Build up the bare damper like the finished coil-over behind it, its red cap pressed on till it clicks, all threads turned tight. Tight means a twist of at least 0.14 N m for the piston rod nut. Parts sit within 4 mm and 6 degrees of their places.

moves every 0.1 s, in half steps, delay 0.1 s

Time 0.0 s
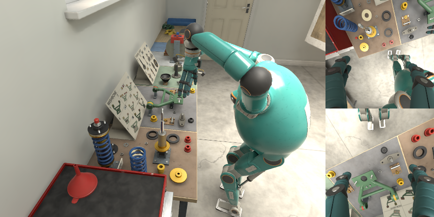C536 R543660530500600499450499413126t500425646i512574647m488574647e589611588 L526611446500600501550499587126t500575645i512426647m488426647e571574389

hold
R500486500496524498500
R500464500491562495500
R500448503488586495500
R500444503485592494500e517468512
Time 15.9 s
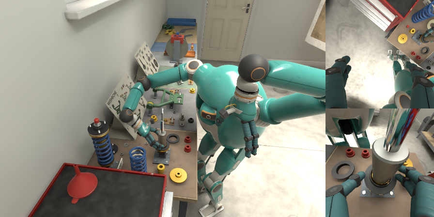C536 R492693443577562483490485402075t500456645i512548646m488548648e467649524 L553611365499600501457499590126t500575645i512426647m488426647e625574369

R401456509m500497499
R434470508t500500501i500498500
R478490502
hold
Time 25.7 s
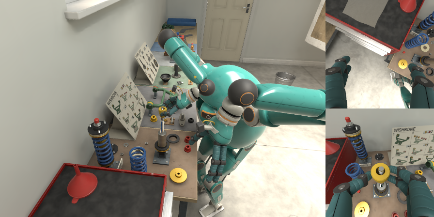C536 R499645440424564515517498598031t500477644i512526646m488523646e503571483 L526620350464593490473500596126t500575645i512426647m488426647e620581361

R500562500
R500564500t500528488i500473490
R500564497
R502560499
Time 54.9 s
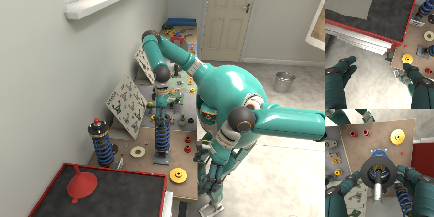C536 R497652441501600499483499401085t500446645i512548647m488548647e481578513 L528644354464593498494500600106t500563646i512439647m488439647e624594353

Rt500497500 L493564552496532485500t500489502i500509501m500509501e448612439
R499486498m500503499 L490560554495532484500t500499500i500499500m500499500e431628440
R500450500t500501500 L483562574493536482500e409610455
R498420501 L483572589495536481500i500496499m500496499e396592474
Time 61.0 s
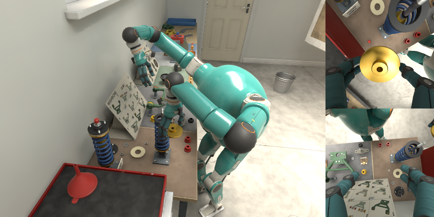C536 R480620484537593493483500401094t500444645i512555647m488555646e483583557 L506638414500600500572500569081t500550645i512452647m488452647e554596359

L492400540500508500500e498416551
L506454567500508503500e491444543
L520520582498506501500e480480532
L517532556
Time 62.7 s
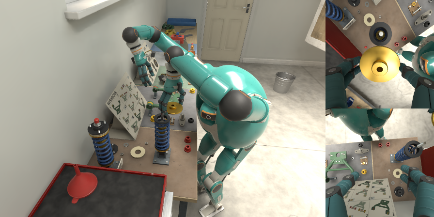C536 R480620484537593493483500401094t500444645i512555647m488555646e483584557 L507627430500600500576500565081t500550645i512452647m488452647e549584371

L447498564
L450500559
L471508534e475500533
L492514512e495500507
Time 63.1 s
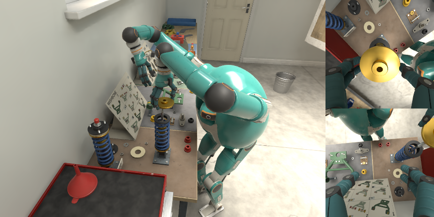C536 R480620484537593493483500401094t500444645i512555647m488555646e483584557 L496628442501600499576500565081t500550645i512452647m488452647e539584383

L500518500e501504494
L502522499e499508493
L500524500
L500528500
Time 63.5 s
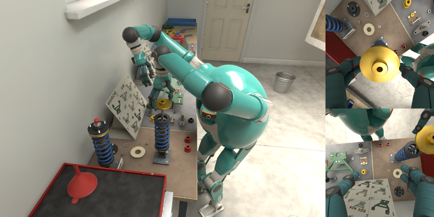C536 R480620484537593493483500401094t500444645i512555647m488555646e483584557 L496632443500600500576500565081t500550645i512452647m488452647e539585382

L500542500
L500556500
L499564498
L500562500
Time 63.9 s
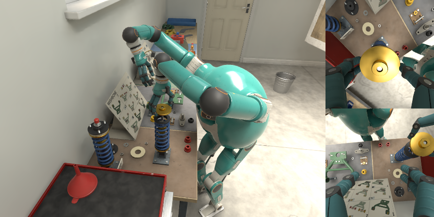C536 R480620484537593493483500401094t500444645i512555647m488555646e483584557 L496642443500600500576500565081t500550645i512452647m488452647e537590379

L500546500
L500528500e499508496
L500512500
hold
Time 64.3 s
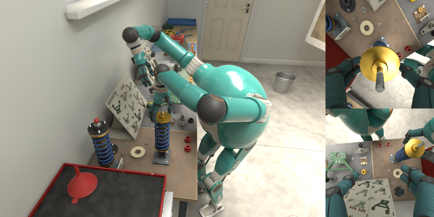C536 R480621484537593493483500401094t500444645i512555647m488555646e483584557 L496651443500600500576500564081t500550645i512452647m488452647e536593379

hold
hold
L500504500
hold
L500504500t500466495
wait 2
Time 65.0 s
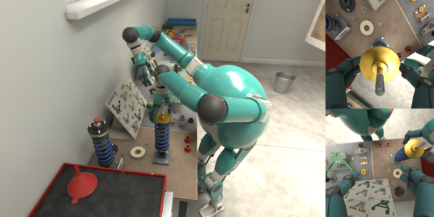C536 R480620484537593493483500401094t500444645i512555647m488555646e483584557 L496652443500600500576500564081t500551645i512452647m488452647e536593379

Rt500496500i500504500m500504500 Lt500482499i500514499m500514499
R497508497500498500500 Lt500499500i500500501m500500501
R488544476501494507500 L500502500t500501500i500499500m500499500
R476582455500488513500 Lt500502500i500498500m500498500
R471602446500484516500 Lt500503500i500497500m500497500
R470604444500486518500 L500494500t500508500i500493500m500493500
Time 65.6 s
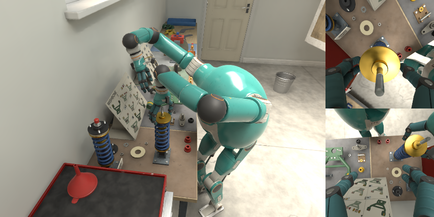C536 R477632478532595496489499401101t500440645i512559647m488559646e478587550 L496652443500600500576500564087t500553645i512450647m488449647e536593379

R473604445500486518500e473520447 L500464500i500493500
R473602445500486518500e475520448 L500430500t500504500
R471604446498484517500e476526445 L503406500
R473606447498484517500e476534442 L505400496
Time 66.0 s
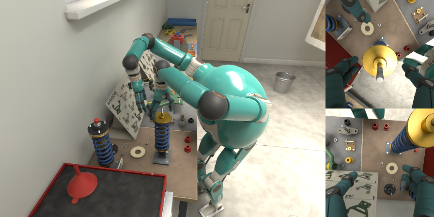C536 R471655466519598499500499400101t500440645i512559647m488559646e473592538 L496642443500600500576500565100t500560645i512443647m488443647e538587380

R471604446500486518500e478536435 L515408475505500503500
R471602446500486518500e481538436 L532428448511500507500
R475598448500484518500e485538440 L546458421513500510500
R480598457500486518500e488542445 L555484406516500513500e594518403
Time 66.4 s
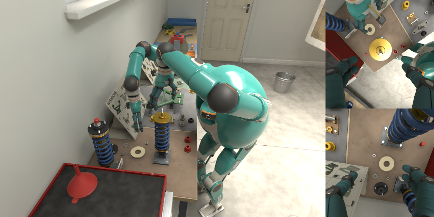C536 R464678454507600500512499401101t500440645i512559647m488559646e469601524 L501624435496600505576500565100t500560645i512443647m488443647e549584371

R483592470499492511500e490544456 L557494402517500515500
R487582477e493540467 L558492403517500515500
R495588491 L557498402517500512500
R499576496498500501500 L557494402516500513500
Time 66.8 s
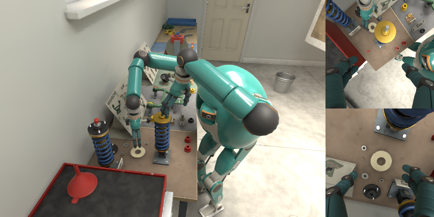C536 R461698448501600500518500402101t500440645i512559647m488559646e467611516 L513622414485597518576500565100t500560645i512443647m488443647e575590352

R500546500 L557494402516500513500
L553494410514500511500
L534496444509500508500
hold
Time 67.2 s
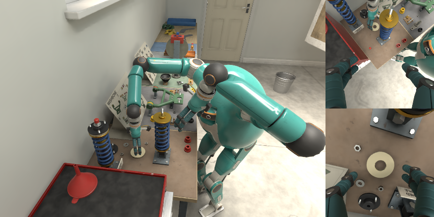C536 R461706448500600500518500402101t500440645i512559647m488559646e466614515 L524620395476593528576500565100t500560645i512443647m488443647e600597346

L499500498
hold
R500504500 L500500500
R503522497
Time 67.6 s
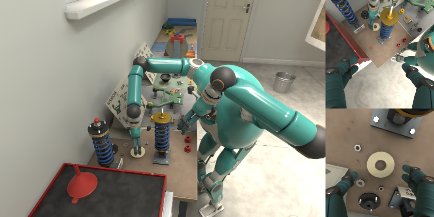C536 R461706448500600500518499402101t500440645i512559647m488559646e466615515 L524620394475593529576500565100t500560645i512443647m488443647e600597346

R502542496
R502548496
R503544497
R502534499
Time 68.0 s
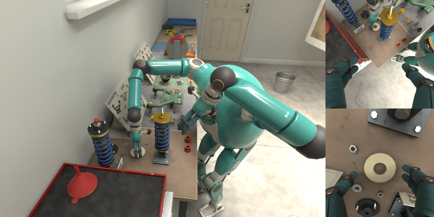C536 R462715447500600500518500402101t500440645i512559647m488559646e466621513 L524620394475593529576500565100t500560645i512443647m488443647e600597346

R500524500e501510489
R500514500
hold
hold
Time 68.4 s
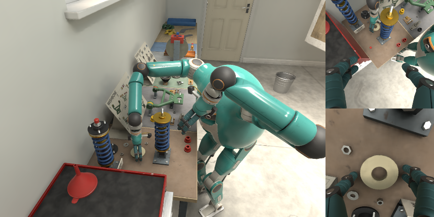C536 R462719447500600499518499402101t500440645i512558647m488559646e466622512 L525620394475593529576500565100t500560645i512443647m488443647e600597346

hold
Rt500507500i500496500m500495500
Rt500515500i500488500m500487500
Rt500513500m500487500
Rt500509500i500488500m500494500
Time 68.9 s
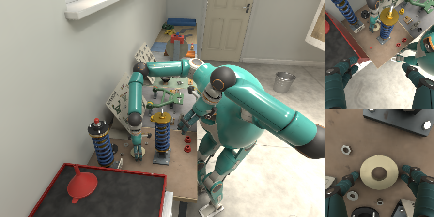C536 R462719447500600499518499402088t500448645i512554646m488551646e466622512 L525620394475593529576500565100t500560645i512443647m488443647e600597346

Rt500493500i500494500m500494500
Ri500494500m500499500
Rt500496500i500499500
Rt500515500i500488500m500489500
R500504503503500500500t500530498i500478499m500478499
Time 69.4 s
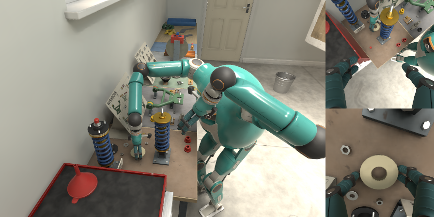C536 R462719447500600499518499402086t500445645i512549646m488548646e466622512 L525620394475593529576500565100t500560645i512443647m488443647e600597346

Rt500537494i500471496m500471496
Ri500472496
Rt500535493i500470495m500470495
Rt500534494i500471496m500471496
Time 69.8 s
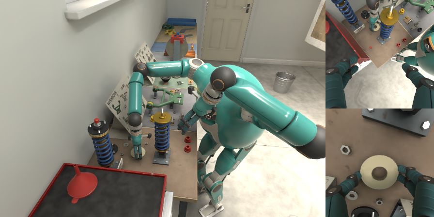C536 R462719447500600499518499402077t500451645i512546646m488546646e466622511 L525620394475593529576500565100t500560645i512443647m488443647e600597346

Rt500531495i500473496m500473496
Rt500528496i500475497m500474497
R500500503t500526497i500476498m500476498
R500486503t500525497i500477498m500477498
R500464503
R500424500
R502392499i500479498m500478498e505436519
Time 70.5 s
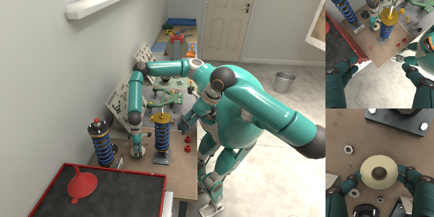C536 R462714447500600500517500402078t500451645i512546646m488545647e466617513 L524620394475593529576500565100t500560645i512443647m488443647e600597346

R503376497500496500500t500525498e509428521
R506376498500494500500e512432521
R506378498500494500500e514438520
R504380499502494499500e514446514
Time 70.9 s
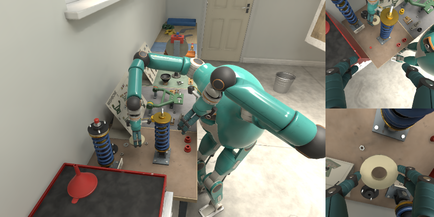C536 R462687447500600500520500402078t500450645i512545646m488545647e469602518 L525620394475593529576500565100t500560645i512443647m488443647e600597346

R505378496502494499500e517448512
R505376496500494500500e520446512
R504380499500494500500e521450506
R503380497500494500500e521454501
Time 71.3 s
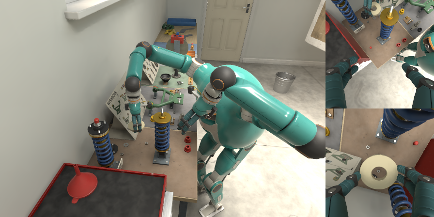C536 R463661446500600500525500403078t500450645i512545646m488545647e473591521 L525620394475593529576500565100t500560645i512443647m488443647e600597346

R508378494500494500500e523456497
R514382491500492500500e525456490
R529388484500492500500e528456480
R547406475502494499500e529460469
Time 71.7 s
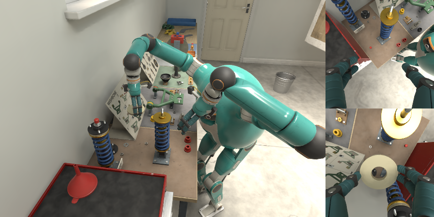C536 R466635445500600499530499405078t500450645i512545646m488545647e478581519 L524620394475593529576500565100t500560645i512443647m488443647e600597346

R571458460502494499500e524472463
R583506450500494500500e517486460
R557518466
R520508489
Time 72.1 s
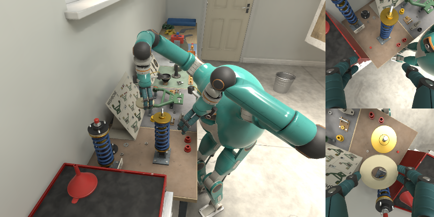C536 R481628437500600500535500406078t500450645i512545646m488545647e482577511 L525620394475593529576500565100t500560645i512443647m488443647e600597346

hold
R498500501
R504500502
R529500507
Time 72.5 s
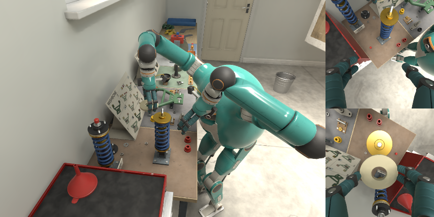C536 R482628436500600499534499406078t500450645i512545646m488545647e482577511 L524620394475593529576500565100t500560645i512443647m488443647e600597346

R555500517
R568498520
R565502519e511482517
R540522511e505492509
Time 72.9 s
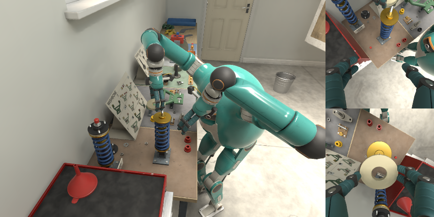C536 R493628440500600499534499406078t500450645i512545646m488545647e483574515 L525620394475593529576500565100t500560645i512443647m488443647e600597346

R514542504
R500552500
R497552500
R500546500
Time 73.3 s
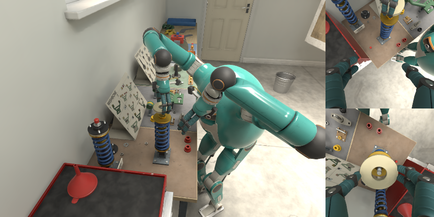C536 R497637441500600500534499406078t500450645i512545646m488545647e481577514 L524620394475593529576500565100t500560645i512443647m488443647e600597346

R500538500
R500528500
R500520500e499502498
R500516500
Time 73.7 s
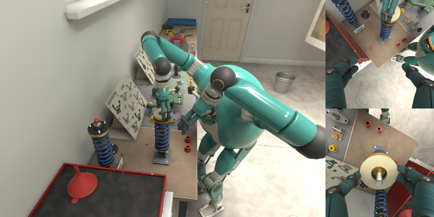C536 R497645441500600499534499406078t500450645i512545646m488545647e480580514 L524620394475593529576500565100t500560645i512443647m488443647e600597346

R500514500
R500510500
hold
hold
